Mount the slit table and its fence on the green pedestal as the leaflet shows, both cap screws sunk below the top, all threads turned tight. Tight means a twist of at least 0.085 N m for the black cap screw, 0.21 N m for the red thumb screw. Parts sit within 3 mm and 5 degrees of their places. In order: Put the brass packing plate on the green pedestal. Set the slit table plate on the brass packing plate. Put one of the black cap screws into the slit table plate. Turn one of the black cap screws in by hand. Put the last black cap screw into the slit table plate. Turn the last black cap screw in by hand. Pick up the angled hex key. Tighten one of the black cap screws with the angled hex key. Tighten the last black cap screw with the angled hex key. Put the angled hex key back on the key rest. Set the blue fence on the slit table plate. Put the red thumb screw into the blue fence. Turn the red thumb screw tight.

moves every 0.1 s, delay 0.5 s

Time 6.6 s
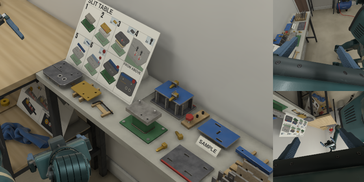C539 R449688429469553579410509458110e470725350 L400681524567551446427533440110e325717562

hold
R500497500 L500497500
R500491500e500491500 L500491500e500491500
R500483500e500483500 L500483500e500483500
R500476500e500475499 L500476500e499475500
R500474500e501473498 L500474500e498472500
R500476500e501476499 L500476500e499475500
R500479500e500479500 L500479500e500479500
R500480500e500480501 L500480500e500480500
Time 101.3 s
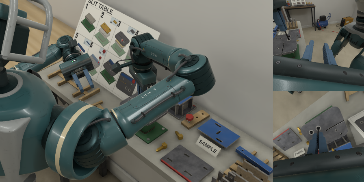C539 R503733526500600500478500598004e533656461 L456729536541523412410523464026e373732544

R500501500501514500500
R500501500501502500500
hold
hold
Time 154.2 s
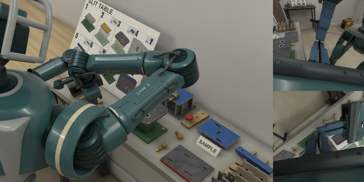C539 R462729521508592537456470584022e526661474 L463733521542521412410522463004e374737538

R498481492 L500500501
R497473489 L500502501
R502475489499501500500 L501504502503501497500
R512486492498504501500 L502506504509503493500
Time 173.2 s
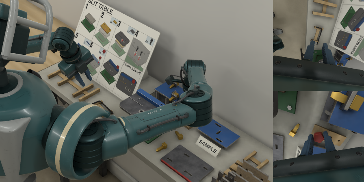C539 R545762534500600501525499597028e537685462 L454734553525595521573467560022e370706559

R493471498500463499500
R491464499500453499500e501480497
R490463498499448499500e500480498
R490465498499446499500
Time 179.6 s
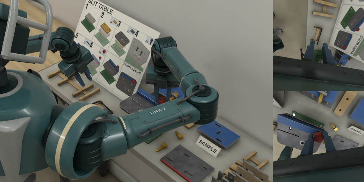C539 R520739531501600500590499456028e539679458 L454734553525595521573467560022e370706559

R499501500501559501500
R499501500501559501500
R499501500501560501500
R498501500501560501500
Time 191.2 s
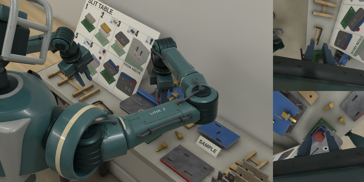C539 R520740531500600500533500406039e539679458 L454734553525595521573467560022e371706559

R500500500500465500500
R500500500500486500500
hold
hold
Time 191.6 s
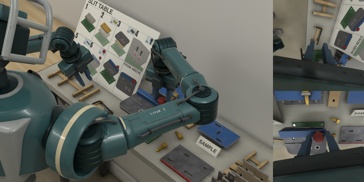C539 R520740531500600500593500463039e539679458 L454734553525595521573467560022e371706559

R500500500500508500481
R500500500500517500500
R500500500500534500500
R500501500500549500500
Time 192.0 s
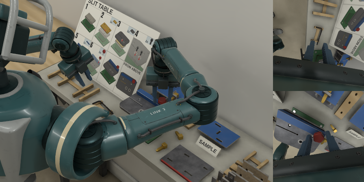C539 R520740531500600500600500494039e539679458 L454734553525595521573467560022e371706559

R500501500500557500500
R500501500500559500500
R499501500500559500500e500496499
R499501500500559501500
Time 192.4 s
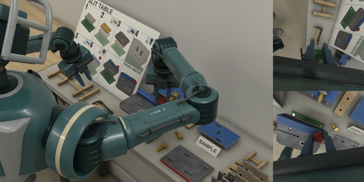C539 R520740531500600500595500469028e539679458 L454734553525595521573467560022e371706559

R499501500501558501500
R499501500501558501500
R499501500501558501500
R499501500501559501500
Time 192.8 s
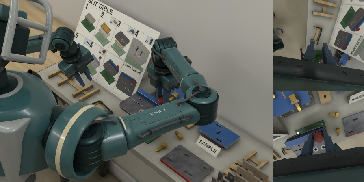C539 R520740530501600500540499408027e539679458 L454734553525595521573467560022e371706559

R499501501501558500500
R498501501501559500500
R499501501501558500500e500498500
R499501501501558500500
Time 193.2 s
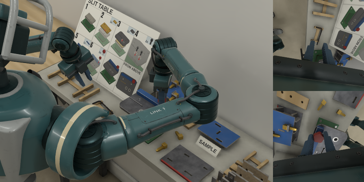C539 R520740530501600499457499409027e539679458 L454734553525595521573467560022e370706559

R499501501501559500500
R499501501501559500500
R499501502501559500500
R499501502501558500500
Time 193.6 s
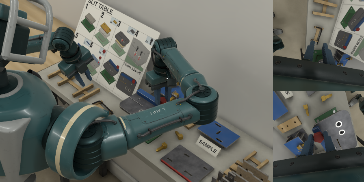C539 R520740530500600499404500472027e539679458 L454734553525595521573467560022e370706559

R499501502501559499500e500497499
R500501502501559499500
R500501501501559500500
R500501501501558500500
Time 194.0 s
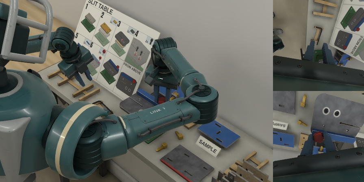C539 R520740530500600499416501554027e539679458 L454734553525595521573467560022e370706559

R500501501501559500500
R500501501501559500500
R500501501501558500500
R500501501501555500500e500497500
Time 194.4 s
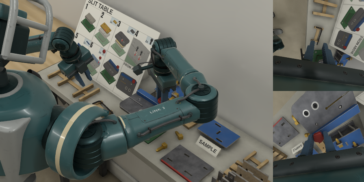C539 R520740530500600499485501599027e539678459 L454734553525595521573467560022e370706559

R500501501501535499500
R500501500501514499500
hold
hold
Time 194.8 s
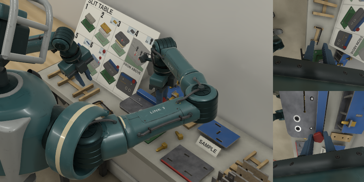C539 R520740531500600499564501577027e539678459 L454734553525595521573467560022e370706559

R500500500500500500500
hold
hold
hold
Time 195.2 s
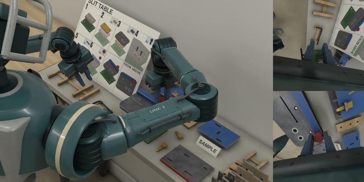C539 R520740531500600499585500552027e539677459 L454734553525595521573467560022e370706559

R500500500500494500512
R500501500500486499500
R500501500500469499500
R500500500500452500500
R500500500500443500500
R500500499500442500500
R500500499500441500500
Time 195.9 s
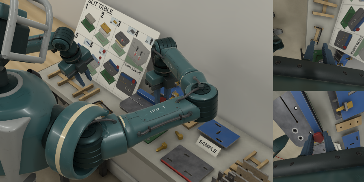C539 R520740531500600499582500557033e539677459 L454734553525595521573467560022e370706559

R500500499500441500500e500497500
R500500500500441499500
R500499500500441499500
R500500500500441500500
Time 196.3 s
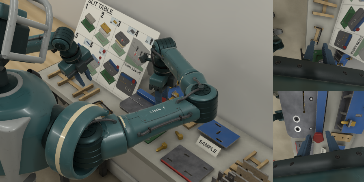C539 R520740531500600500528500596039e539678459 L454734553525595521573467560022e370706559

R501500500500441500500
R501500500500441500500
R500500500500442499500
R500500500500442499500
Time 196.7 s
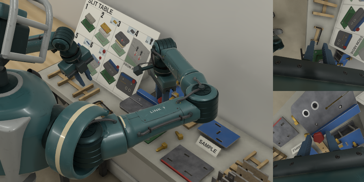C539 R520740530501600500445501584039e539678458 L454734553525595521573467560022e370705559

R500500500500440500500
R501500500499440500500e500498499
R501501500500441500500
R500500501500441500500
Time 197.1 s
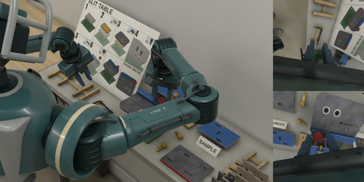C539 R520740530500600500401500513039e539679458 L454734553525595521573467560022e370705559

R500500500500442499500
R500500500500442499500
R500500500500441500500
R500500501499440500500e499498502
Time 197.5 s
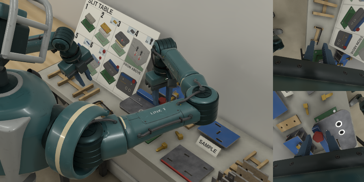C539 R520740530500600500426500433039e539679458 L454734553525595521573467560022e370706559

R500500501499441499500
R500500501500442499500
R500501500500441500500
R500500500500441500500
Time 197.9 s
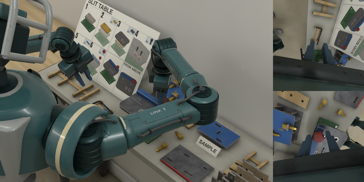C539 R520740530500600500501500400039e539680458 L454734553525595521573467560022e370706559

R499500500500445500500
R499500500500465500500
hold
R500500500500498500500
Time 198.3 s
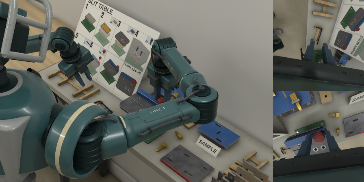C539 R520740531501600500576499435039e539679458 L454734553525595521573467560022e370705559

hold
hold
R500500500500507500480
R500500500500517500500
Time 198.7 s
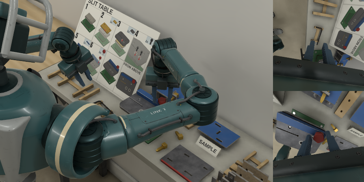C539 R520740531500600500600500493039e539680458 L454734553525595521573467560022e370705559

R501500500500534500500e499495501
R500500500500549500500
R500500500500557500500
R500500500500559501500
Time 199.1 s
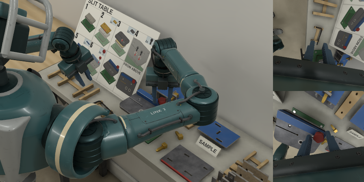C539 R520740531500600500599500490034e539680458 L454734553525595521573467560022e370705559

R499500500500559501500
R499500500501559501500
R499500500501558501500
R499500500501558501500
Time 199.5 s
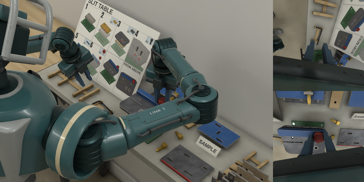C539 R520740531501600500574499433028e539679458 L454734553525595521573467560022e371706559

R499500500501558501500
R499500500501558501500
R499500501501558500500
R499500501502559500500e501498498
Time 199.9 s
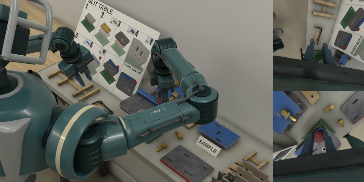C539 R520740530501600499499499400028e539679458 L454734553525595521573467560022e371706559

R499500501502559500500
R499500501501558500500
R499500501501558500500
R499500501501558500500e500498500
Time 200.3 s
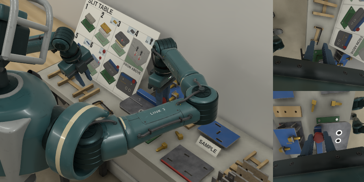C539 R520740530500600499424499435028e539679459 L454734553525595521573467560022e371706559

R499500501501559500500
R499500502501559500500
R499500502501558500500
R500500502501558500500
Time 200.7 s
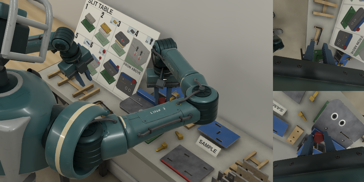C539 R520740530500600499401500514028e539679458 L454734553525595521573468560022e370705559

R500500501501559500500
R500500501501559499500e500496500 Le500501500
R500500501501558500500
R500500501501558500500
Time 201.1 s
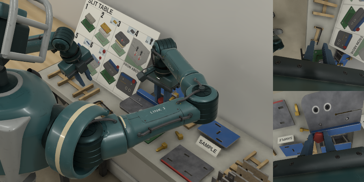C539 R520740530500600499445501584028e539679458 L454734553525595521573467560022e370705559

R500500501501558500500
R500500501501555500500
R500500501501535500500
hold
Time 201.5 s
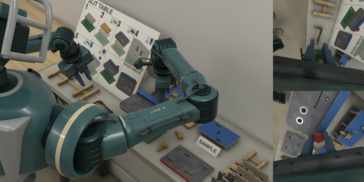C539 R520740530500600499527501596028e539678459 L454734553525595521573467560022e370706559

hold
hold
R500500500501495500511
R500500500501487500500
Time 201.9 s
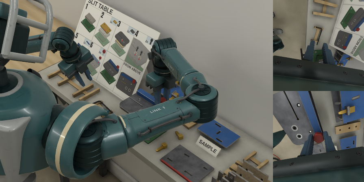C539 R520740531500600499583500555028e539678459 L454734553525595521573467560022e370706559

R500500500500469499500
R500500500500452499500
R500500500500443500500e500499500
R500500499500442500500
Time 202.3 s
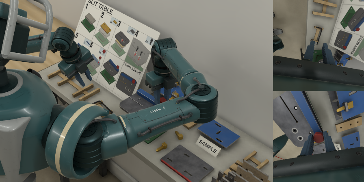C539 R520740531500600499583500556029e539678459 L454734553525595521573467560022e370706559

R500500499500441500500
R500500499500441499500
R500500500500440499500
R500500500500441500500
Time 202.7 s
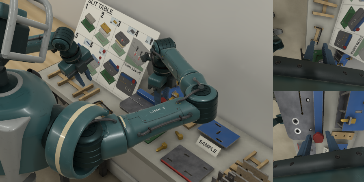C539 R520740531500600500536500593039e539678459 L454734553525595521573467560022e370706559

R500500500500441500500e500497499
R501500499500441499500
R501500500500441499500
R501500500500441500500
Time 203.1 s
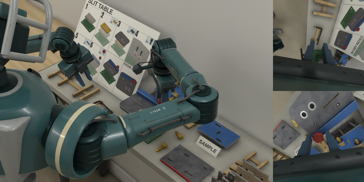C539 R520740530501600500453500588039e539679458 L454734553525595521573467560022e370705559

R500500500499441500500
R500500500500440499500
R500500501500441500500
R501500500500441500500e500497500
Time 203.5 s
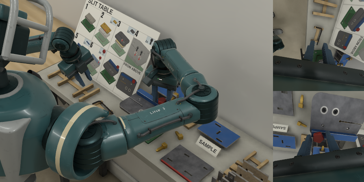C539 R520740530501600500402501521039e539678458 L454734553525595521573467560022e371706559

R500500500500440500500
R500500500500441499500
R500500500500441499500
R500500501499444500500
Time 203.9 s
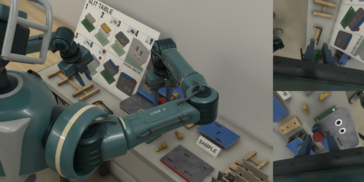C539 R520740530500600500420500440039e539679458 L454734553525595521573467560022e371706559

R500500501499465500500
hold
hold
R500500499500500500500
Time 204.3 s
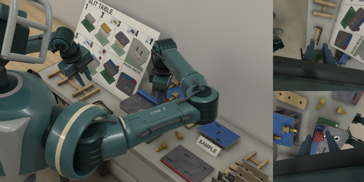C539 R520740530501600500494500400039e539679458 L454734553525595521573467560022e370706559

hold
R500500500500501500480
R500500500500507500500
R500500500500516500500
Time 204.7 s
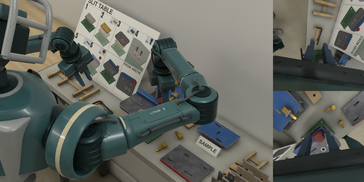C539 R520740531500600500525499403039e539679459 L454734553525595521573467560022e370706559

R500500501501533500500
R500500500501549500500
R500500500501557500500e500496500
R500500500501558500500
R500500500501557500500
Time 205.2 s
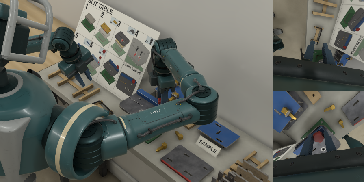C539 R520740530500600499518499402028e539679458 L454734553525595521573467560022e370706559

R500500500501558500500
R499500500501558500500
R499500500501558500500
R499500500501557500500
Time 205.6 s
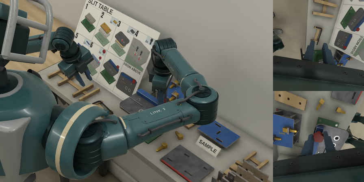C539 R520740530500600499451499413027e539678458 L454734553525595521573467560022e370706559

R499500500501555500500
R499500500501534500500
R499500500501513500500
hold
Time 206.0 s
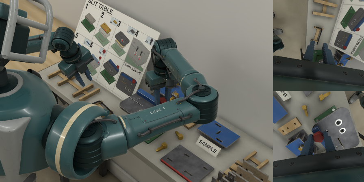C539 R520740530500600499402500478027e539679458 L454734553525595521573467560022e370706559

hold
R499500500500509500500
R499500500500518500500
R499500500501522500500
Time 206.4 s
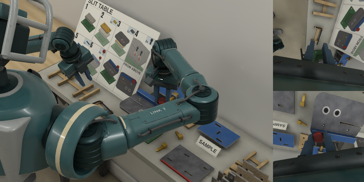C539 R520740530500600499408500539027e539679458 L454734553525595521573467560022e370706559

R499500500501522500500e500496500
R499500500500523500500
R499500501500523500500
R499500501501522500500
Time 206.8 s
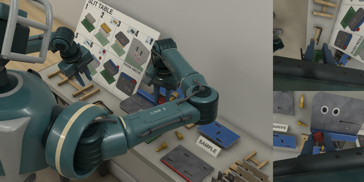C539 R520740530500600499412501548027e539679458 L454734553525595521573467560022e370706559

R499500501501522500500
R499500501501523500500
R499500501501523500500
R499500501501523500500
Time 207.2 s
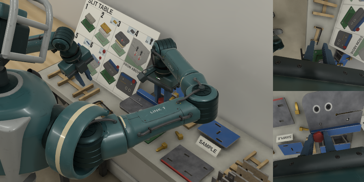C539 R520740530500600499433501574027e539678458 L454734553525595521573467560022e370706559

R499500501501522500500
R499500501501517500500
R499500501501512500500
R500500500500495500500
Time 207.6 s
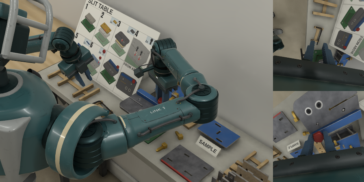C539 R520740530501600499460501592027e539678459 L454734553525595521573467560022e370706559

hold
hold
hold
hold
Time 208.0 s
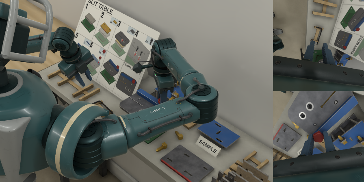C539 R520740530501600499485501599027e539678459 L454734553525595521573467560022e370706559

R500500500500510500500
R500500500500519500500
R500500500500516500500
hold
hold
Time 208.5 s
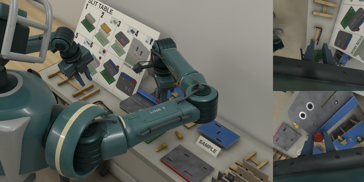C539 R520740530501600499480501598027e539678459 L454734553525595521573467560022e370706559

R500500500500502500513
hold
hold
hold
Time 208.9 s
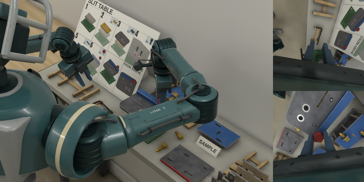C539 R520740530501600499497501600027e539678459 L454734553525595521573467560022e370706559

R500499500
R500495500500499500500
R500489500500497500500
R500481500
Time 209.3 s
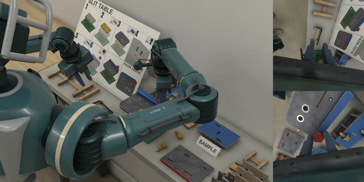C539 R520740530501600499498501600040e539678459 L454734553525595521573467560022e370706559

R500476499
R501482491501502500500
R502492480502504499500
R504498464503508498500
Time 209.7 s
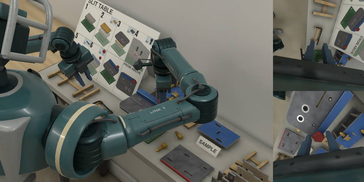C539 R520739530501600499497501600040e539678459 L454734553525595521573467560022e370706559

R506498450505512498500
R507498442507517497500
R507498440508520497500
R507499439509523498500
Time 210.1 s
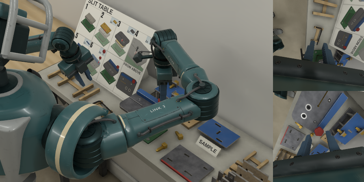C539 R520731528501600500498500600040e540675454 L453734553525595521573467560022e370706559

R507500439510525498500
R507502440510528498500
R507502444509529498500
R506502457507523498500
